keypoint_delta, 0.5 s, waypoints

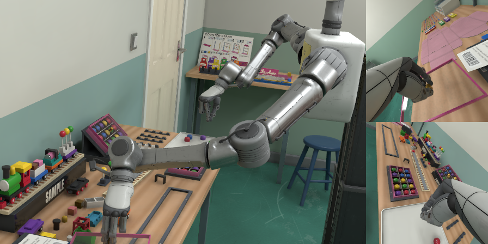R 166 640 2252, 0 100 0, -85 0 -52, 0, tips 17 40 134, 20 53 135, 7 47 74, -11 45 65. L -131 703 1254, -1 100 -6, -2 6 100, 1, tips 17 -44 134, 26 -65 135, 7 -57 135, -11 -45 63. Base. Camera 802, 2 28 96, 100 -8 0

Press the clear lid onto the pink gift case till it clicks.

R500500500t501503499i500503500m500500500r500500501 L527471590501500496494501505t502481492i497512496m499507497r500499498 B500500500
